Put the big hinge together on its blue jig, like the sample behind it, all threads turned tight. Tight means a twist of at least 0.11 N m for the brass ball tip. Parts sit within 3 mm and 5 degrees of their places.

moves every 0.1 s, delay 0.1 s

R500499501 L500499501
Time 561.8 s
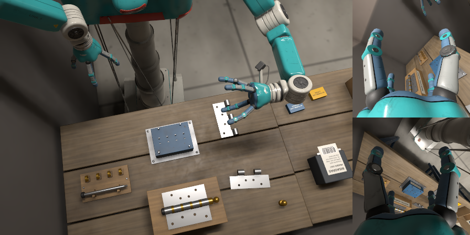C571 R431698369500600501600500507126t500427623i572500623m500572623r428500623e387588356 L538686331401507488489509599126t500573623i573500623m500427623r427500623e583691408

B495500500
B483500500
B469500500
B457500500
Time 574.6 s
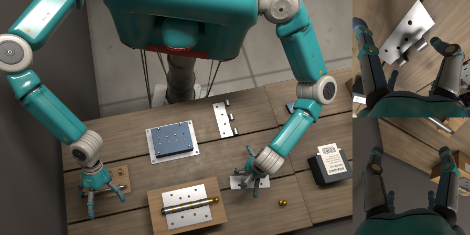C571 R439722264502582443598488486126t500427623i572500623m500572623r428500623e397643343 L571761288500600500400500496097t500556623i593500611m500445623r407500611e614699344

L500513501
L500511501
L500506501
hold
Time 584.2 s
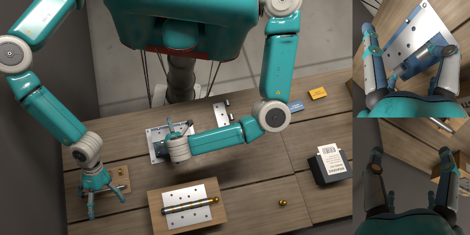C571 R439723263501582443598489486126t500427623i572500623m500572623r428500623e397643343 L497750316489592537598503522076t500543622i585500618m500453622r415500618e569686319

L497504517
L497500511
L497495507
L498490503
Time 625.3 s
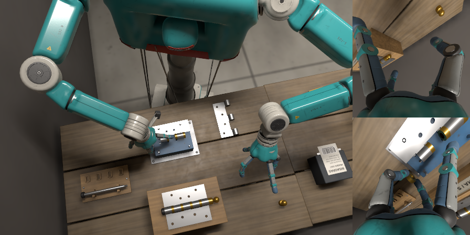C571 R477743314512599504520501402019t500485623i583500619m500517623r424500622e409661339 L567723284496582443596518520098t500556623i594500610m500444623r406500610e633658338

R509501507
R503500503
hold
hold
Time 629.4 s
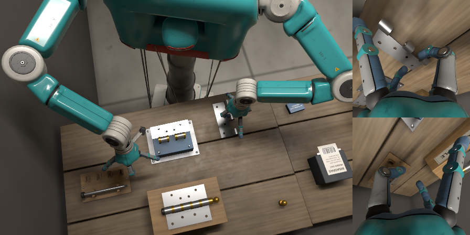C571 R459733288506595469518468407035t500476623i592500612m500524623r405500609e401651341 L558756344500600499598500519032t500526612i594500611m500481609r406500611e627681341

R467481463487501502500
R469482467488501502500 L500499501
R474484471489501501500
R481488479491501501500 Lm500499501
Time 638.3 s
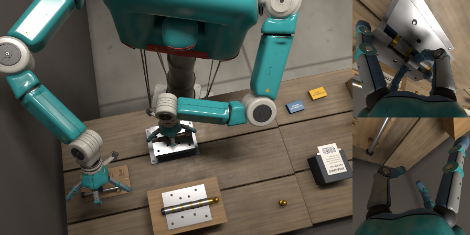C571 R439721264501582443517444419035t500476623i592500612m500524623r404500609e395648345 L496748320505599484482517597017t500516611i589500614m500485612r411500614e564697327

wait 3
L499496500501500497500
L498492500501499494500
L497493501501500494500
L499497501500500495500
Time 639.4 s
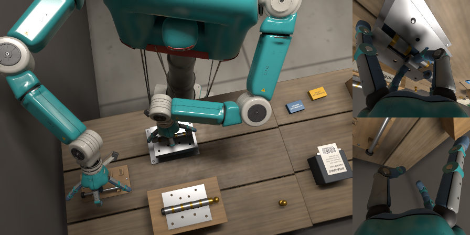C571 R439721264501582443517444419035t500476623i592500612m500524623r404500609e395648345 L496748320514598486483517597017t500516611i589500614m500485612r411500614e560696327

L498499500
L496498500t500487492m500524473
L497498501
L499499501
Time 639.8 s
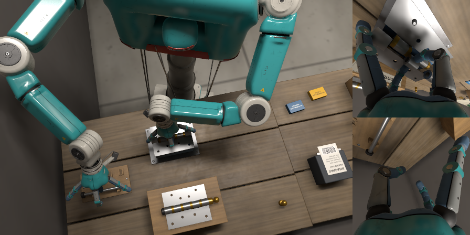C571 R439721264501582443517444419035t500476623i592500612m500524623r404500609e395648345 L495748319514598486483517597017t500516611i589500614m500485612r411500614e559696327

L502499502
L504498502500500501500
L504498502499500505500
L503498501498500508500
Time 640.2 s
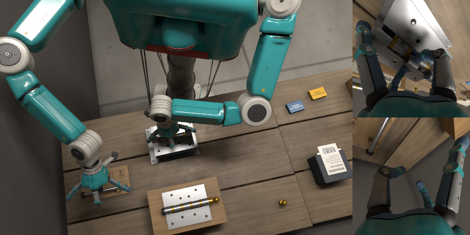C571 R438722264501582443517444419035t500476623i592500612m500524623r404500609e395648345 L496749320512598486483516597017t500516612i589500614m500485612r411500614e560696327

L501499501498500506500
L500499501
L499499501
L499498501
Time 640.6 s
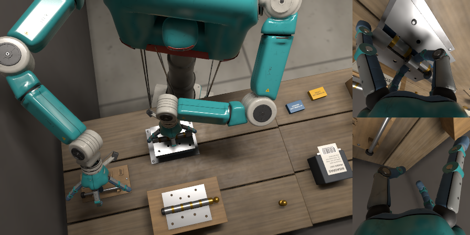C571 R439721264501582443517444419035t500476623i592500612m500524623r404500609e395648345 L496750320505599484481517597017t500516612i589500614m500485612r411500614e564698328

hold
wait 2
L500498501501500500500
L500499501503500501500
L500501501
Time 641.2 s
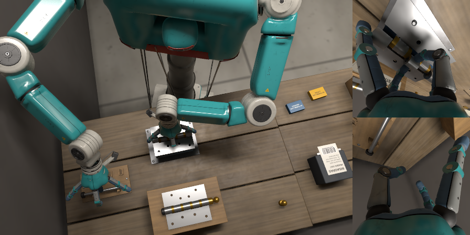C571 R438721264501582443517444419035t500476623i592500612m500524623r404500609e395648345 L496750320505599485482516597017t500516612i589500614m500485612r411500614e564698328

L500503501
L500504502
L500503502
L500502501
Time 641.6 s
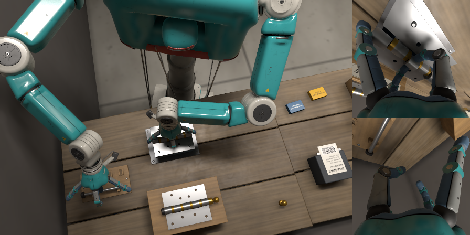C571 R439721264501582443517444419035t500476623i592500612m500524623r404500609e395648345 L496752320504599487481513597017t500516612i589500614m500485612r411500614e565699329

L500501501
L500500501
hold
hold
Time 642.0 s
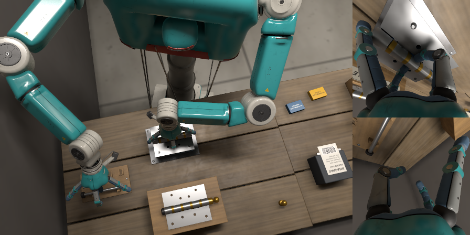C571 R439721264501582443517444419035t500476623i592500612m500524623r404500609e395648345 L496754320504599487481513597017t500516612i589500614m500485612r411500614e564699329

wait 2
L500498501500500500500t500493496i497500502m500515487r503500502
Lt500500499i500500501m500501500r500500501
Lt500502500m500499500
Lt500503500i499500500m500497500
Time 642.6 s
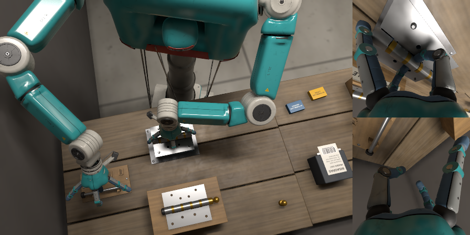C571 R439721264501582443517444419035t500476623i592500612m500524623r404500609e395648345 L496754320504599488481513597018t500516612i589500614m500485612r410500614e565699329

Lt500504500m500496499r501500500
Lt500507500i500500499m500492499r499500499
Lt500505500i503500498r497500498
Li505500497m500496499r495500496
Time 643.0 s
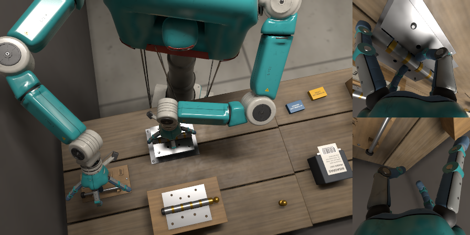C571 R439721264501582443517444419035t500476623i592500612m500524623r404500609e395648345 L496754320504599487481513597027t500521612i589500614m500480612r410500613e565699329

Li504500497
Li504500497r498500498
L501496501r497500497
L500490501r498500498
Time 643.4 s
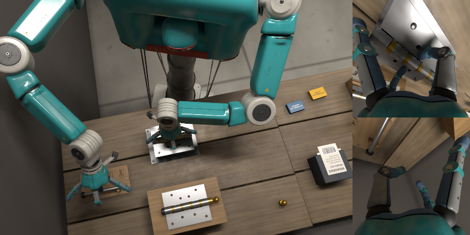C571 R439721264501582443517444419035t500476623i592500612m500524623r404500609e395648345 L496754320504599487481513597034t500524612i594500611m500476611r407500611e564699329

L500484501e500493494
L500480502
L501481501r498500498
L500485501
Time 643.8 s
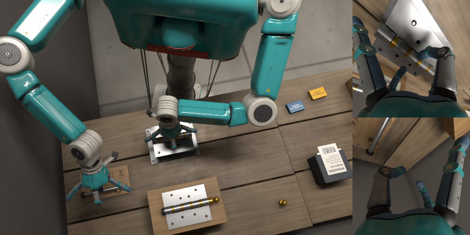C571 R439721264501582443517444419035t500476623i592500612m500524623r404500609e395648345 L496748320504599487481513597034t500524612i596500609m500476611r408500612e565697327

L500491501r498500498
Lr498500498
hold
hold
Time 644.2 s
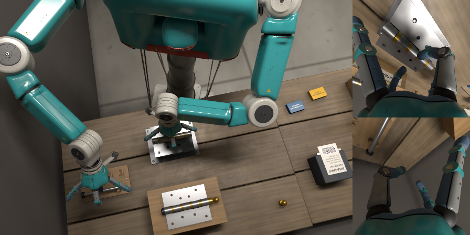C571 R438721264501582443517444419035t500476623i592500612m500524623r404500609e395648345 L496744320504599487481513597034t500524612i596500609m500476611r410500614e564696326

Lt500501501i499500501m500498502r497500498
Lt500511508i494500505m500488509r502500501
Lt500525513i486500510m500470514r510500506
Lt500542510i480500512m500460510r516500509
L501498501i482500509m500464503r514500507
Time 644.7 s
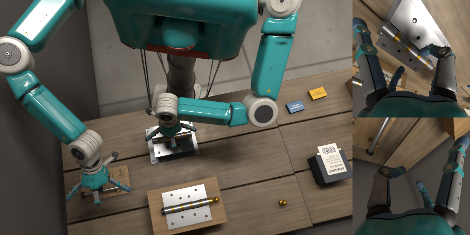C571 R438721264501582443517444419035t500476623i592500612m500524623r404500609e395648345 L496744320504599487481513597057t500535620i590500613m500464620r413500616e564696326

Lt500523498i489500505m500477498
Lt500510498
L500499501i498500501r502500501
hold
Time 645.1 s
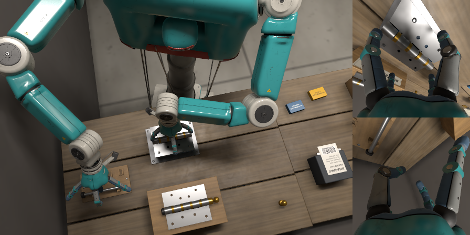C571 R438721264501582443517444419035t500476623i592500612m500524623r404500609e395648345 L496744320504599487481513597126t500571624i574500622m500429623r426500622e564696326

L501494500500499500500t500490500i490500501m500509500r510500501
L504484498500498500500t500488500i487500500m500512500r513500500e503492494
L516483492500493501500t500489500i488500500m500511500r511500500e515485488
L532490482501486502500t500493499i489500499m500510499r510500499e532489490
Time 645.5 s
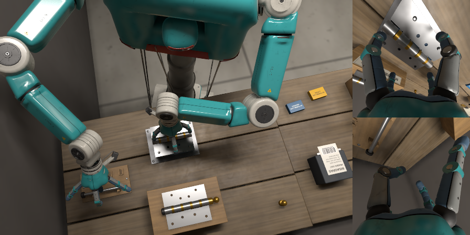C571 R438721264501582443517444419035t500476623i592500612m500524623r404500609e395648345 L496741319505599487480513597115t500564624i565500624m500435624r435500624e565695325

L546497474501481503500t500494500i489500500m500511500r511500500e544497498
L553498470501478503500t500495500i488500500m500511500r511500500e549500504
L555498469501477503500t500494500i488500500m500512500r512500500e549499507
L555499469501477503500t500493500i488500500m500512500r512500500e546497509
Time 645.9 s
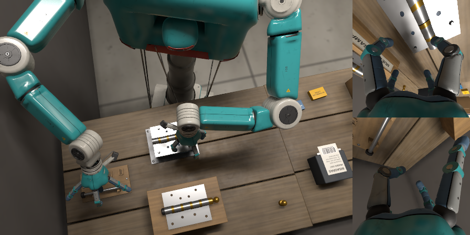C571 R439721264501582443517444419035t500476623i592500612m500524623r404500609e395648345 L514739309504599490455511588094t500556624i551500623m500448623r448500623e582692323

L555499469501477503500t500492500i488500500m500512500r512500500
L555499469501477503500t500492500i488500500m500512500r512500500
L555499470501477503500t500492500i488500500m500512500r512500500
L555499469501477502500t500491500i488500500m500512500r512500500
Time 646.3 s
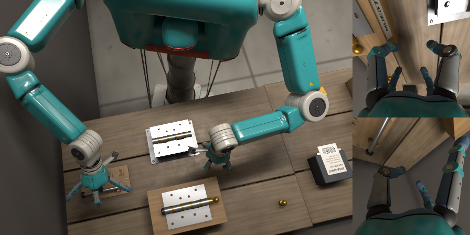C571 R439721264501582443517444419035t500476623i592500612m500524623r404500609e395648345 L538739295503600493426507567071t500547624i537500623m500462623r462500623e601690328

L554498469501477502500t500488500i495500500m500507500r507500500
L554498469501476502500t500488500i495500500m500506500r506500500e521489507
L555499470501476502500t500487500i496500500m500504500r504500500e517489504
L555499470501477501500t500496499i492500498m500508498r508500498e512490502
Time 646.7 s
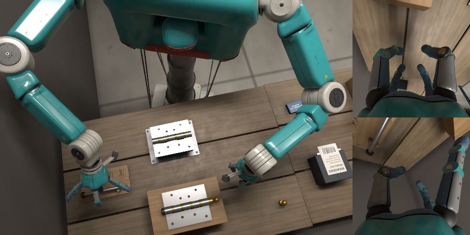C571 R439721264501582443517444419035t500476623i592500612m500524623r404500609e395648345 L562739281502600496407503537048t500534624i528500623m500472623r472500623e613686332

L554499470501477501500t500489495i481500492m500519492r520500492
L554498469501477502500t500496499i496500499m500505499r505500499
L551501471501478501500t500489497i491500496m500510496r510500496
L545507475501481501500t500503502i507500503m500493503r493500503
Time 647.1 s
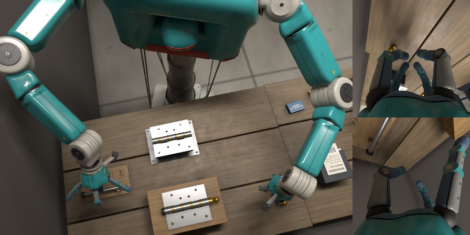C571 R439721264501582443517444419035t500476623i592500612m500524623r404500609e395648345 L586739267501600498400501502024t500523621i515500619m500485619r486500619e616682332

L532515482501486501500t500503502i509500503m500491503r490500503
L516523492
L506525498500498499500m500494502r494500502
L502522501
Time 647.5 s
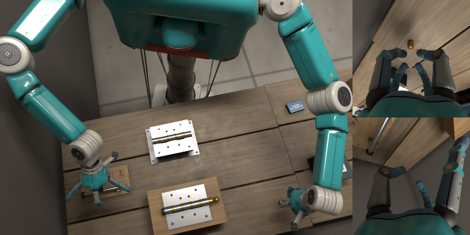C571 R439721264501582443517444419035t500476623i592500612m500524623r404500609e395648345 L600746258499600500402499481032t500524623i522500622m500478622r478500622e611682328

L500514501
hold
hold
hold
